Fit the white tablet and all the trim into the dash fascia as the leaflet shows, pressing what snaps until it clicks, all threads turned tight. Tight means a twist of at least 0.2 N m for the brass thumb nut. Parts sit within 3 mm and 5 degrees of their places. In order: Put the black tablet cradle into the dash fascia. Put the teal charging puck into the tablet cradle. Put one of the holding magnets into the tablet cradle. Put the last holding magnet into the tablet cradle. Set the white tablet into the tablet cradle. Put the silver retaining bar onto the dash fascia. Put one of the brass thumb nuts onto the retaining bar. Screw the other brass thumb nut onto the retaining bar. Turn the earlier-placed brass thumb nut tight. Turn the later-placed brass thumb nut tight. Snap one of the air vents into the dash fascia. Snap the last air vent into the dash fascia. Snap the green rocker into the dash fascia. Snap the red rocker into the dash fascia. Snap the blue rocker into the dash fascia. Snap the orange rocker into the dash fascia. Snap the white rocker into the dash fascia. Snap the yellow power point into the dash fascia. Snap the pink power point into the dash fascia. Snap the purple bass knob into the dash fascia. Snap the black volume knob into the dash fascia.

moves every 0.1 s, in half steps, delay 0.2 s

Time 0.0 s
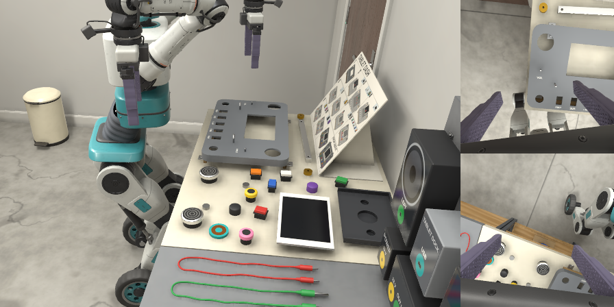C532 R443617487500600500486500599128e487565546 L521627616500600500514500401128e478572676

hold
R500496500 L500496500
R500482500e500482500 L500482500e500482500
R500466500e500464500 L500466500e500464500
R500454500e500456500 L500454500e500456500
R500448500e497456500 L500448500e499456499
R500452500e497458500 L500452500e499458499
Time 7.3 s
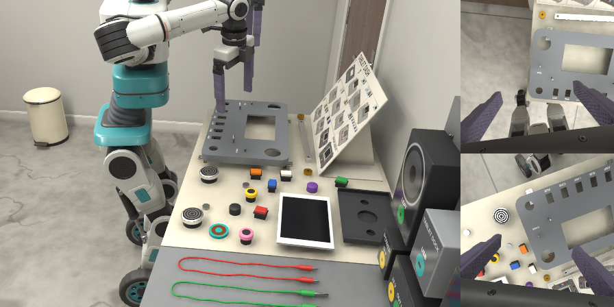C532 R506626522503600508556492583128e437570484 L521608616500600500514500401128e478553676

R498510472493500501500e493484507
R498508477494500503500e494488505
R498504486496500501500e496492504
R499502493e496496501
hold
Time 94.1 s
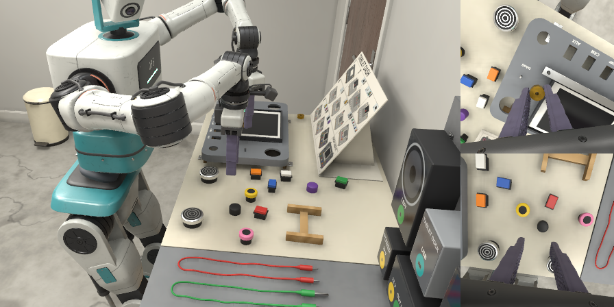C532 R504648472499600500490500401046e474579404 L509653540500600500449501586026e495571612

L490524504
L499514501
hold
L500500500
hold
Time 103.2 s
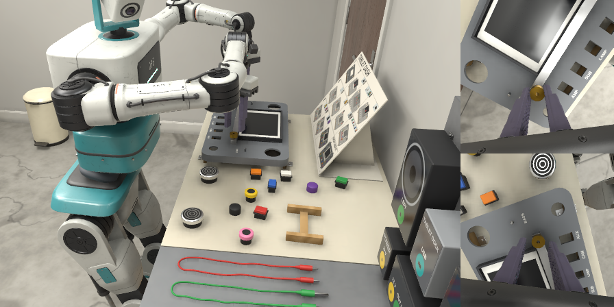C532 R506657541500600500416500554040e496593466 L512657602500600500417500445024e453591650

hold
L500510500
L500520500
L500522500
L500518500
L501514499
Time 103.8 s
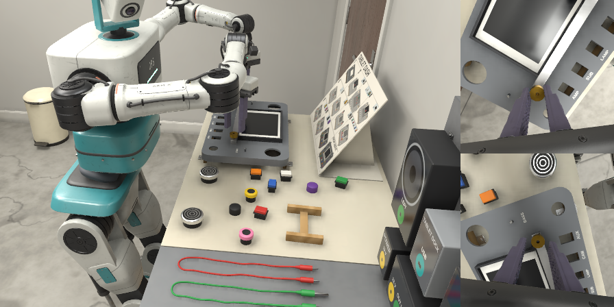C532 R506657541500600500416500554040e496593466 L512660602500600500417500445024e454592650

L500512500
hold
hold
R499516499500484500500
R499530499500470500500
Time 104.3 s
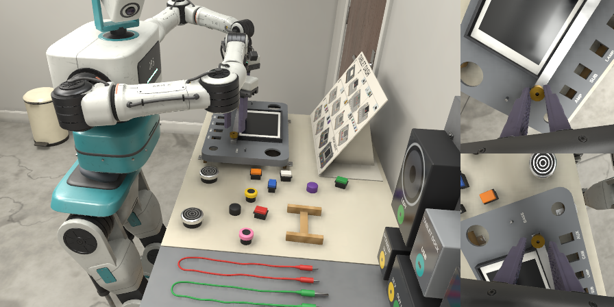C532 R506657541500600500416500554040e496593466 L512663602500600500417500445024e454592650

R499530499501470501500
R497520500501476501500
R499512499500486500500
R500504500
hold
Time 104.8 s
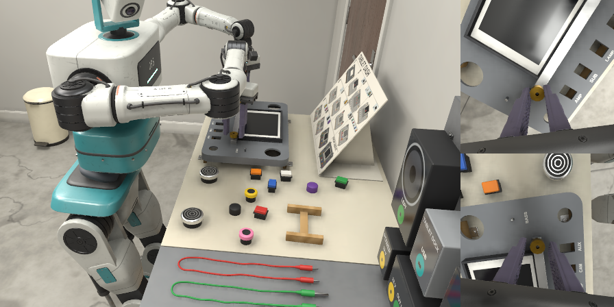C532 R506663540499600500406499534040e497597466 L512663602500600500417500445024e454592650

hold
R501500501500500500460
hold
R500500500
hold
hold
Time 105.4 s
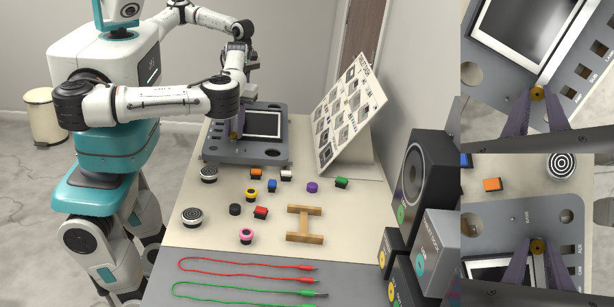C532 R506663540500600500406500533026e497597466 L512663602500600500417500445024e454592650

hold
R500500500500526500500 L500502500500524500500
R500500500500574500500 L500502500500568500500
R500500500500606500500 L500502500500598500500
R500500500500614500500 L500502500500606500500
R500500500500596500500 L500502500500592500500
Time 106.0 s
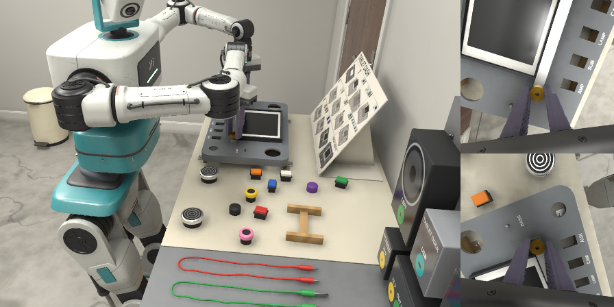C532 R506663540500600500432500573026e497597466 L512663602500600500401500485024e454593650

R500500500500566500500 L500502500500564500500
R500500500500546500500 L500502500500544500500
R500500500500538500500 L500502500500538500500
R500500500500538500500 L500502500500536500500
R500500500500538500500 L500502500500536500500
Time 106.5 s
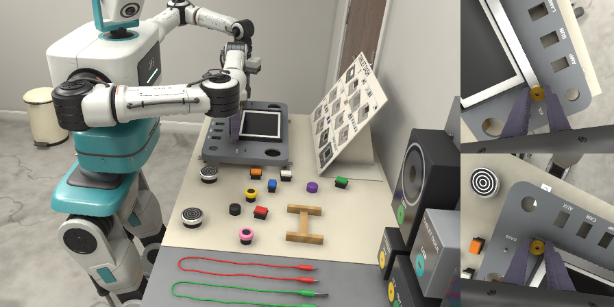C532 R506663540500600500489500599026e497596466 L512663602500600500410500544024e454593650

R500500500500556500500 L500502500500552500500
R500500500500586500500 L500502500500582500500
R500500500500590500500 L500502500500586500500
R500500500500566500500 L500502500500562500500
R500500500500544500500 L500502500500542500500
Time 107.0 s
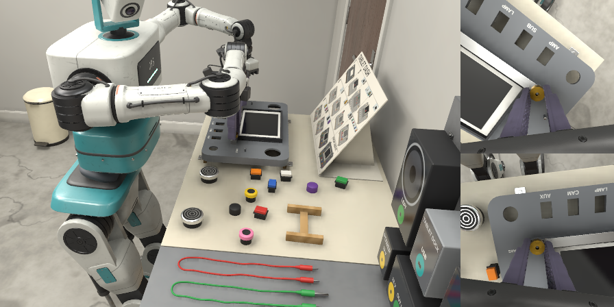C532 R506663540500600500550500587026e497596466 L512663602500600500450500586024e454594650

R500500500500538500500 L500502500500538500500
R500500500500538500500 L500502500500536500500
R500500500500538500500 L500502500500536500500
R500500500500556500500 L500502500500554500500
R500500500500586500500 L500502500500582500500
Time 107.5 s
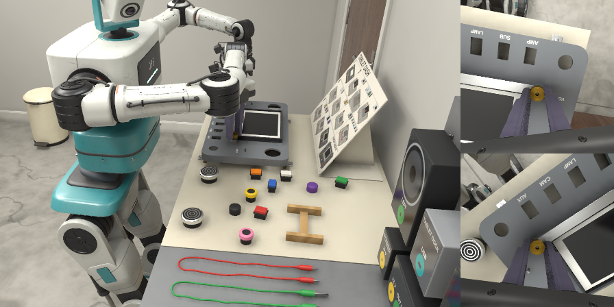C532 R506663540500600500580500561026e497595466 L512663602500600500485500599024e454594650

R500500500500590500500 L500502500500584500500e499494499
R500500500501566501500 L500502500500562500500
R500500500501544501500 L500502500500544500500
R500500500500538500500 L500502500499538501500
R500500500500538500500 L500502500499536501500
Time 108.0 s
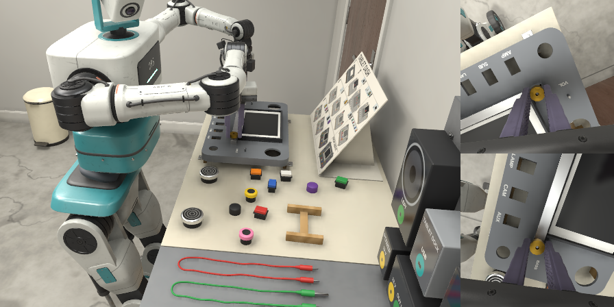C532 R506663540500600500600500499026e497595466 L512663602500600500545500589024e454593650

R500500500500538500500 L500502500500536500500
R500500500499556501500 L500502500500552500500
R500500500499586501500 L500502500500580500500
R500500500500608500500 L500502500500600500500
R500500500500614500500 L500502500500608500500
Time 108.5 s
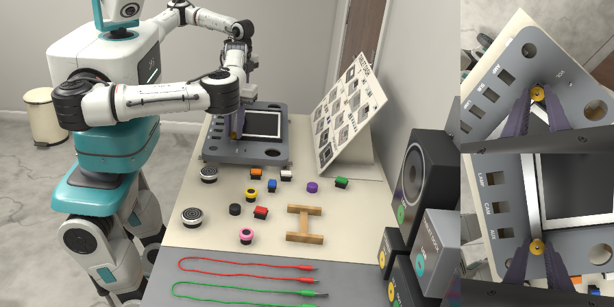C532 R506663540500600500585500448026e497594466 L512663602500600500583500556024e454594650

R500500500500614500500 L500502500500608500500
R500500500500616500500 L500502500500608500500e500494497
R500500500500616500500 L500502500500608500500
R500500500500614500500 L500502500500608500500
R500500500500614500500 L500502500501608501500
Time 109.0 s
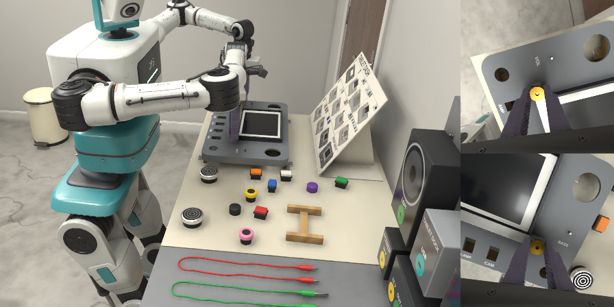C532 R506663540500600500492500400026e496593466 L512663602500600500591500458024e454593650

R500500500500616500500e499484501 L500502500501608501500
R500500500500616500500 L500502500500608500500
R500500500500614500500 L500502500500608500500
R500500500500588500500 L500502500500608500500
R500500500500542500500 L500502500500608500500
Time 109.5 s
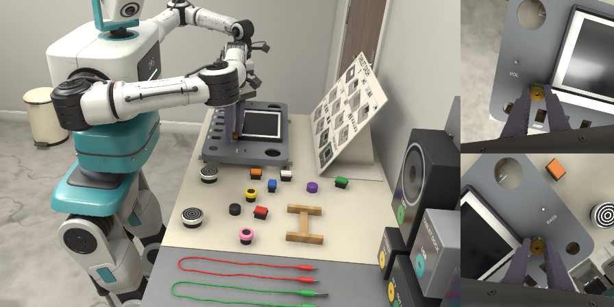C532 R506663540500600500407500462026e496589466 L512663602500600500510500401024e454594650

L500502500500584500500
L500502500500540500500
R500500500500500500500
hold
hold
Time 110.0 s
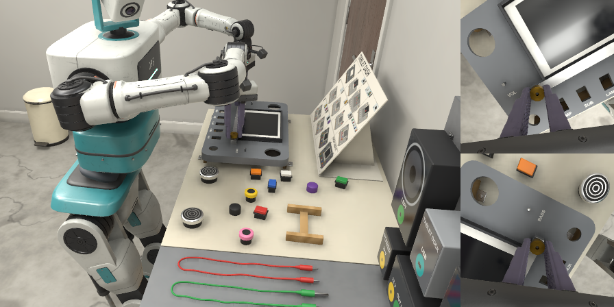C532 R506663540500600500402500480026e496589466 L512663602500600500453500412024e454594650

R500500500500500500510 L500502500501498501512
hold
L500502500500500500500
hold
hold
hold
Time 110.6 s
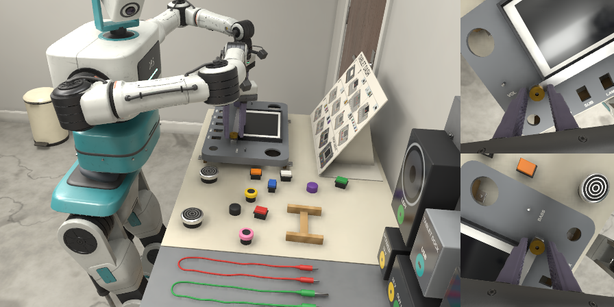C532 R506663540500600500402500480036e496589466 L512663602500600500453500412036e454594650

R501500499500474500500 L500500500500472500500
R500500500500426500500 L500500500500426500500e499494499
R500500500500396500500 L500500500500394500500
R500500500500386500500 L501500499500386500500
R500500500500384500500 L500502500500384500500
R500500500500384500500 L500500500500384500500
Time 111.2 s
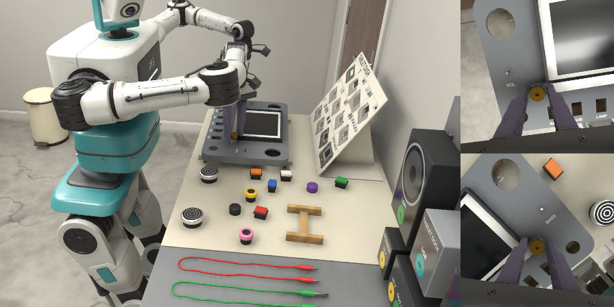C532 R506663540500600500438500422036e496591466 L512663602500600500521500402036e454594650

R500500500500384500500 L499500501500384500500
R500500500500386500500 L500500500500384500500e499494499
R500500500501386499500 L500500500500386500500
R500500500501384501500 L500498500500386500500
R500500500500384500500 L500500500500384500500
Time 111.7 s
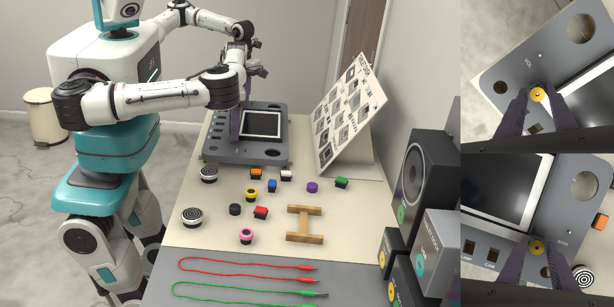C532 R506663540500600500532500405036e496592466 L512663602500600500594500465036e454593650

R500500500500384500500 L500502500500384500500
R500500500500384500500 L500500500500384500500
R500502500500386500500 L500500500500384500500e500494497
R500502500500386500500 L500500500501386499500
R500500500500384500500 L500498500501386499500
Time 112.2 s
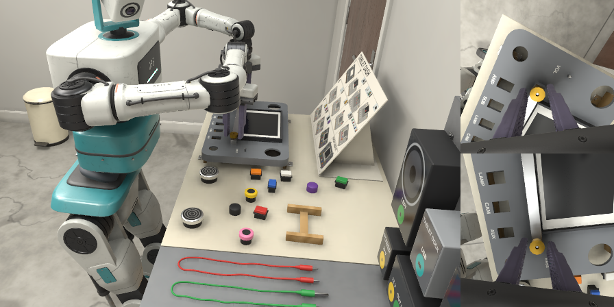C532 R506663540500600500599500487036e497594466 L512663602499600500573501568036e454593650

R500498500500384500500 L500500500500384500500
R500500500500384500500 L500500500500384500500
R500500500500384500500 L500500500500384500500
R500500500500384500500 L500502500500384500500
R500500500500386500500 L500500500500384500500e499492499
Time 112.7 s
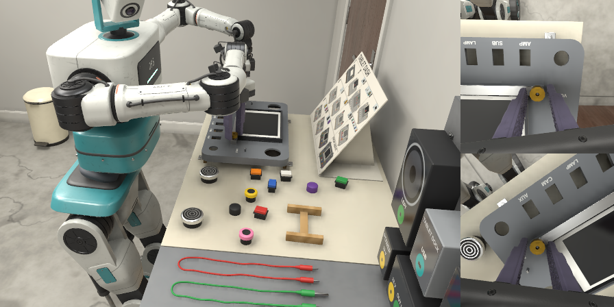C532 R506663540500600500556500583036e497595466 L512663602500600500472500596036e454594650

R500500500500386500500 L500500500500386500500
R500500500500384500500 L500498500500386500500
R500500500500384500500 L500500500500384500500
R500500500500384500500 L500500500500384500500
R500500500500384500500 L500500500501384501500
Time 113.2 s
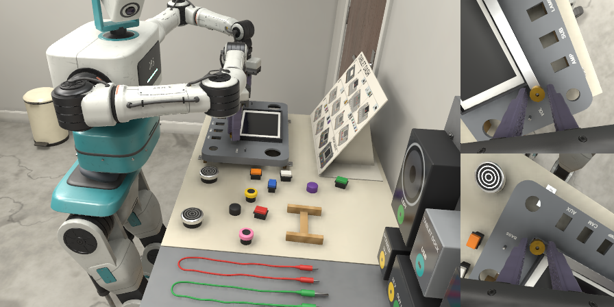C532 R506663540500600500451500587036e497596466 L512663602500600500402500518036e454593650

R500500500500412500500 L500500500501412501500
R500500500500458500500 L500500500500458500500
L500500500
hold
hold
